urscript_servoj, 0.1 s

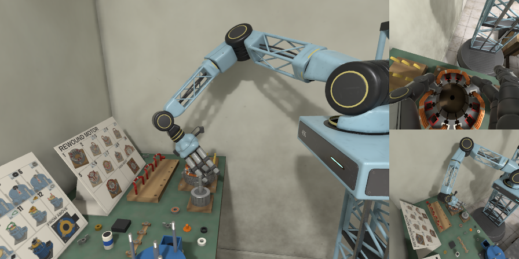R joints 59 70 51 103 -62 88 -73, 487 -271 842, -63 -12 -76, -18 98 0, 83, tips 0 -56 176, 30 97 175, 0 50 178, -30 97 175. Torso joints 563. Base. Camera 438 639 1292, 10 -95 -30, -99 -10 -4
servoj([1.0243, 1.2273, 0.8936, 1.8010, -1.0736, 1.5283, -1.2825])
rq_move(116)
set_thumb([0.000, -0.056, 0.176])
set_index([0.030, 0.097, 0.175])
set_middle([0.000, 0.050, 0.178])
set_ring([-0.030, 0.097, 0.175])
set_torso([0.563])
set_base([0.000, 0.000, 0.0000])

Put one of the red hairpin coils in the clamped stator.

servoj([1.0261, 1.2194, 0.8968, 1.8042, -1.0680, 1.5309, -1.2844])
rq_move(88)
set_thumb([0.000, -0.065, 0.176])
set_index([0.030, 0.118, 0.162])
set_middle([0.000, 0.059, 0.178])
set_ring([-0.030, 0.119, 0.161])
